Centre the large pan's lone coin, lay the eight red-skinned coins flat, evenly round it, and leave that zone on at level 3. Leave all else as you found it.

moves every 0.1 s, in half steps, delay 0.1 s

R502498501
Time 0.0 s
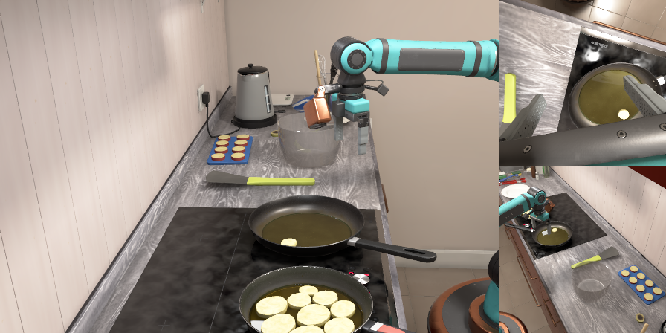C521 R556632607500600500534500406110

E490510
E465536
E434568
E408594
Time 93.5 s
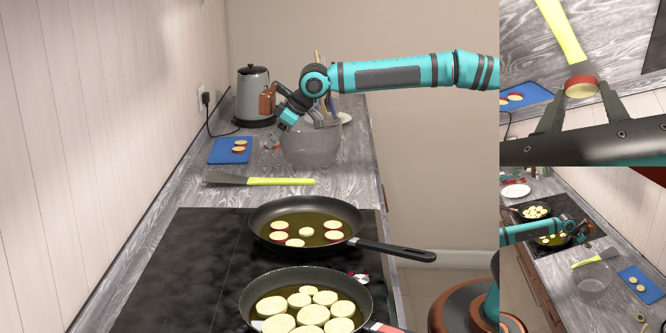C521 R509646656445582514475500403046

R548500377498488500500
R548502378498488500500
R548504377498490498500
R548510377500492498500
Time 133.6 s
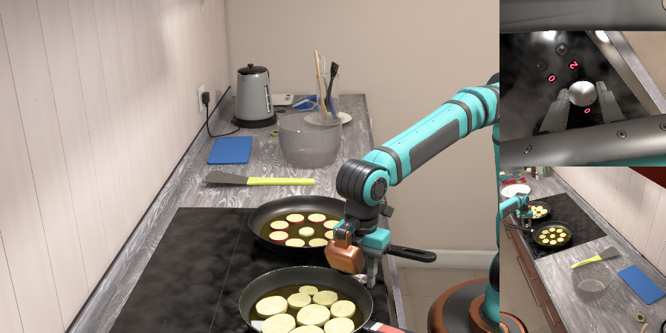C521 R548679522500600500574500433038

R501498501500566500500
R500498503500564500500
R500498503499560502500
R501498503499552502500
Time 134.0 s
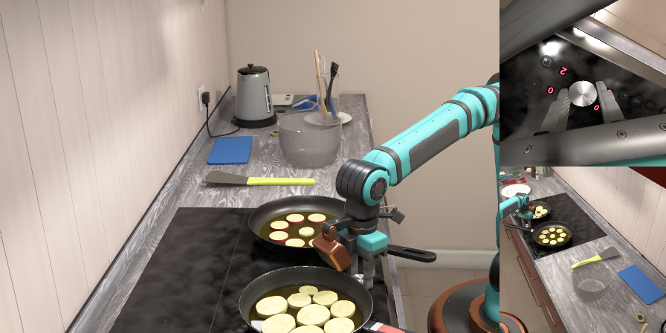C521 R548679522500600500546500411038

R501498503500544500500
R501498503500528500500
hold
hold
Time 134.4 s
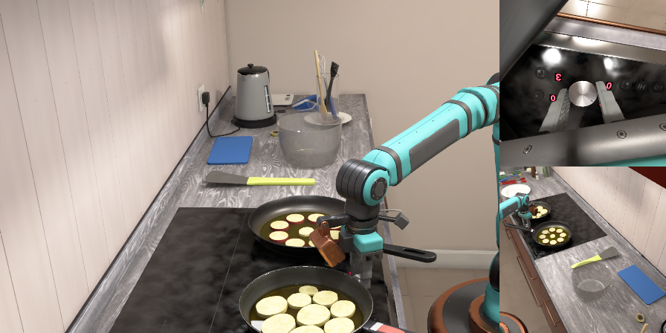C521 R548679522500600500523500403038

hold
R501498502500500500515
hold
hold
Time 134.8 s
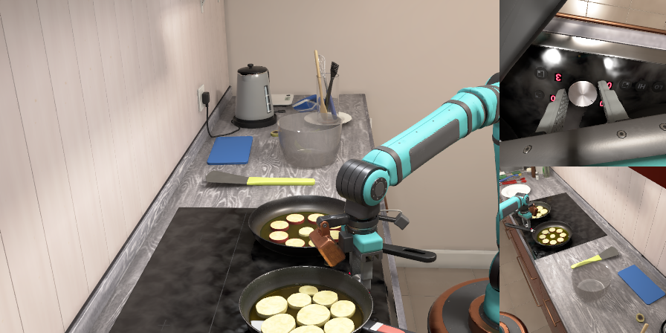C521 R548679522500600500523500403053

hold
R501494502
R501486502
R501470502
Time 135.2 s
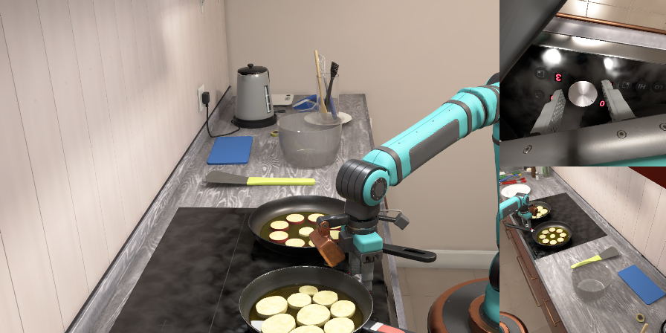C521 R548678522500600500523500403053

R501444502
R501416502500498502500
R502394509499496506500
R504384517497494512500
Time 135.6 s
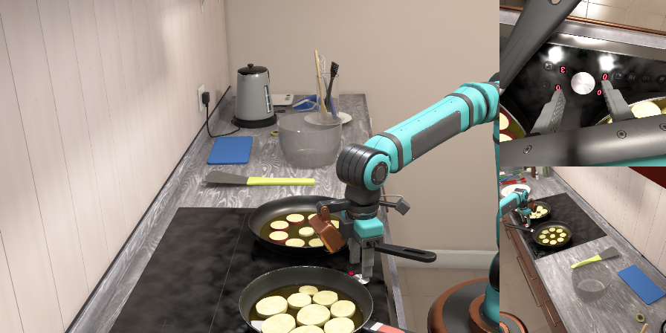C521 R548668522500600500523500403053

R507384532495492521500
R509390546491488529519
R511402561489484534500
R513416570488482536523
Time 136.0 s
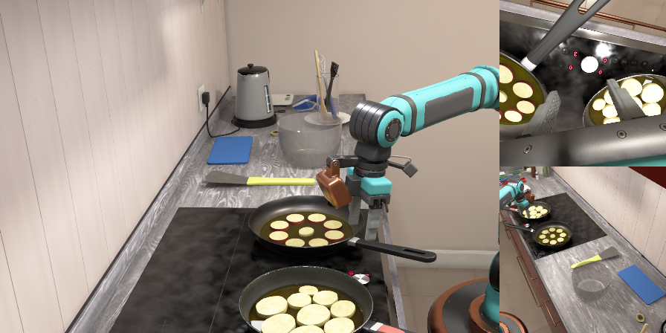C521 R549646529484598495530500405072

R512430580488482536500
R514442586486484535520
R516450592485484533500
R518456596487486531500
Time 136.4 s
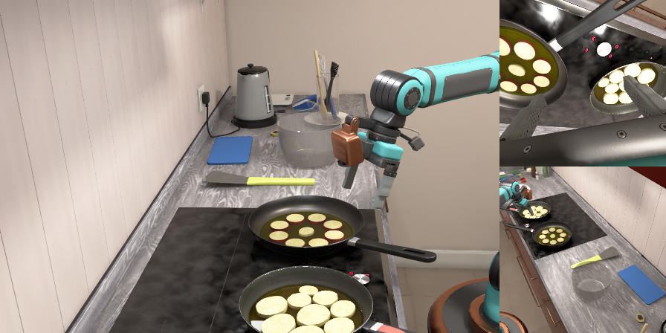C521 R551636542466593485539500408110

R516462586489488526500
R514470573491492520500
R508480551
R507486535
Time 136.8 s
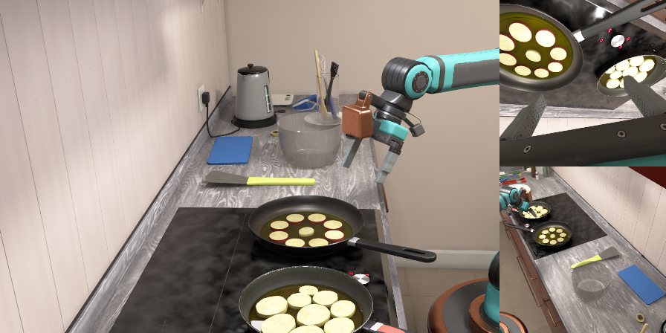C521 R554629557454585476546500411110

hold
R503494508
hold
hold
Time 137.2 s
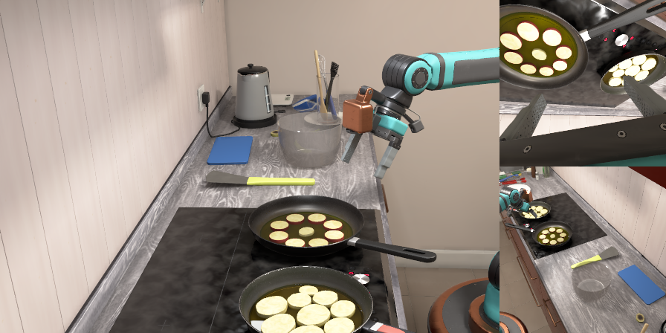C521 R554628560453585475546500411110

hold
hold
hold
hold
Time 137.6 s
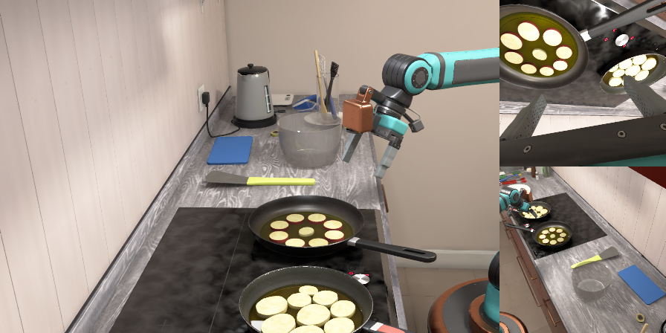C521 R554628560453585475546500411110

hold
hold
hold
hold
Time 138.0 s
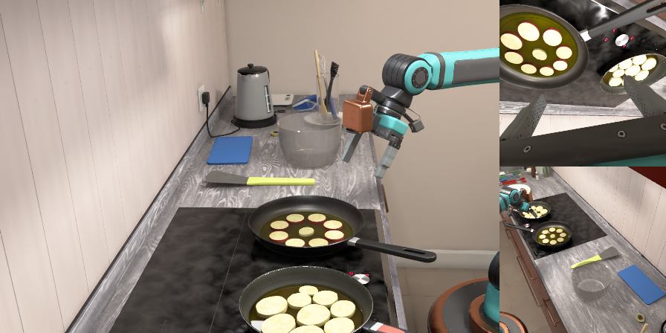C521 R554628560453585476546500411110

hold
hold
hold
hold
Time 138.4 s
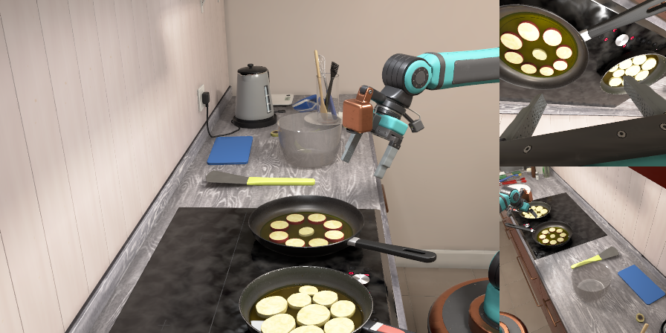C521 R554628560453585476546500411110

hold
hold
hold
